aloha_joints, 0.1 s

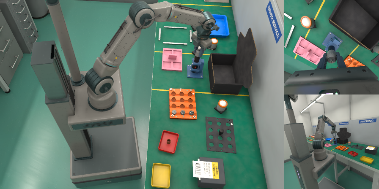R joints -28 36 -20 80 13 67 160, 618 159 168, -1 0 -100, 45 -89 0, 29. Torso joints 444. Base. Camera 151 -828 1229, 9 57 -82, 99 -14 0
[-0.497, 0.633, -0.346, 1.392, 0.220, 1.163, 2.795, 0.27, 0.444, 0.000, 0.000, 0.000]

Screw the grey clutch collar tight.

[-0.497, 0.634, -0.348, 1.391, 0.221, 1.164, 2.801, 0.48, 0.444, 0.000, 0.000, 0.000]
